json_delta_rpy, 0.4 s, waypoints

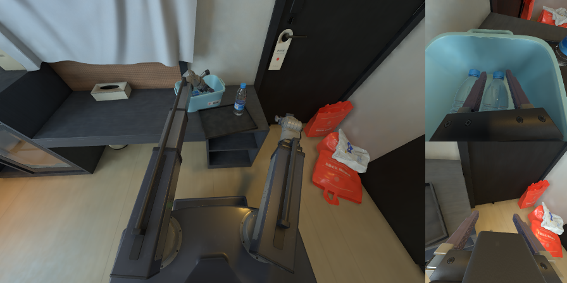R 592 -448 108, 74 -38 -56, -39 -91 10, 80. L 906 -60 75, 33 -64 -69, -88 -47 1, 44. Camera 33 -4 692, 58 -3 -81, -5 -100 0

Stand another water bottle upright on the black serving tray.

{"right": {"position": {"x": 0.1, "y": -0.1, "z": 0.0}, "rotation": {"roll": 0.0, "pitch": 0.1, "yaw": 0.0}}, "left": {"position": {"x": -3.4, "y": 0.3, "z": -7.2}, "rotation": {"roll": 2.4, "pitch": 0.6, "yaw": -9.9}}}
